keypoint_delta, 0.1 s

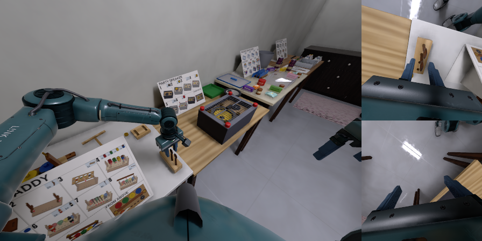R 474 319 193, 0 100 0, -100 0 4, 110. L -44 491 321, 0 100 0, -77 0 -64, 34. Base. Camera 602, 0 67 74, 100 0 0

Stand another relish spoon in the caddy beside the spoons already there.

R500500500 L500500500526500522474500478 B500500500
